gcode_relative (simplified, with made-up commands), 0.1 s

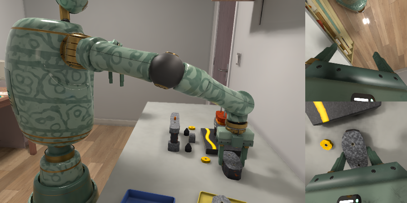R 460 -569 28, 0 0 -100, 77 -64 0, 62. L 382 220 183, 0 0 -100, -15 99 0, 110. Base. Camera -141 -972 422, 53 80 -26, 84 -55 2

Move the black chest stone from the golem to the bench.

T1 G91 G1 X0.0 Y0.2 Z-1.1 A0.0 B0.0 C0.0 S55.9
